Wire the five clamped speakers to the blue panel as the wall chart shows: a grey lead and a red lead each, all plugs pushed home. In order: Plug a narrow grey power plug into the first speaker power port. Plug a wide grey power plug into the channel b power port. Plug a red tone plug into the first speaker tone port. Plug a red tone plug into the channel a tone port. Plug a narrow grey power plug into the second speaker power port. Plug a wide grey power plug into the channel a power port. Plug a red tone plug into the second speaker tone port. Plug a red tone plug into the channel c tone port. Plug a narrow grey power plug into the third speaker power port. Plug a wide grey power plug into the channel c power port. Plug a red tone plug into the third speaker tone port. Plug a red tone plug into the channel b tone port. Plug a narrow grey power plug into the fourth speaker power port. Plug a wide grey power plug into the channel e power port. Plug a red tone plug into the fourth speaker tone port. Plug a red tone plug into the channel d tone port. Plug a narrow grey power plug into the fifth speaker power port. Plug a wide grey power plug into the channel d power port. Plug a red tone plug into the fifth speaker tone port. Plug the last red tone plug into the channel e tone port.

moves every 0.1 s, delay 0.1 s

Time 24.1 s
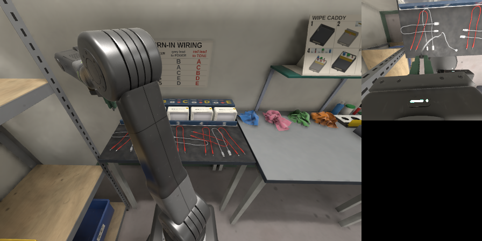C538 R417588392500599514600500501011e475516311 E503538

R489517554517501500500
R489518554516501501500
R489519554516501501500
R489520553516501500500
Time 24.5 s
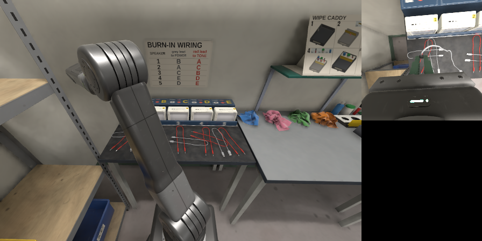C538 R412596416500593537600500499011e466521320 E503538

R489523551515501500500
R491526548514501500500
R492529542512501500500
R494531533509501500500
